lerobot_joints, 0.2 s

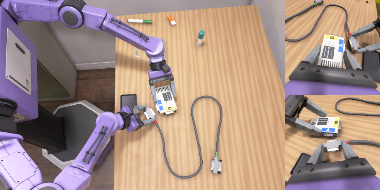R joints 110 59 37 124 -1 44 86, 530 -205 36, 73 22 -64, 29 -96 0, 59. L joints 93 -16 22 34 52 -58 99, 621 -144 43, 1 -77 -64, -100 -2 0, 74. Torso joints 735. Camera 507 -505 940, 2 40 -92, 97 -22 -7
{"right_j1.pos": 110.0, "right_j2.pos": 58.5, "right_j3.pos": 37.5, "right_j4.pos": 124.1, "right_j5.pos": -1.1, "right_j6.pos": 43.8, "right_j7.pos": 86.2, "right_grip.pos": 63, "left_j1.pos": 92.5, "left_j2.pos": -16.1, "left_j3.pos": 21.7, "left_j4.pos": 33.9, "left_j5.pos": 51.9, "left_j6.pos": -57.7, "left_j7.pos": 98.6, "left_grip.pos": 79, "t1.pos": 735.3}

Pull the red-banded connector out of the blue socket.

{"right_j1.pos": 115.7, "right_j2.pos": 62.5, "right_j3.pos": 31.7, "right_j4.pos": 119.0, "right_j5.pos": 5.8, "right_j6.pos": 22.0, "right_j7.pos": 80.8, "right_grip.pos": 52, "left_j1.pos": 92.2, "left_j2.pos": -16.3, "left_j3.pos": 21.6, "left_j4.pos": 33.5, "left_j5.pos": 51.9, "left_j6.pos": -57.9, "left_j7.pos": 98.8, "left_grip.pos": 68, "t1.pos": 735.2}
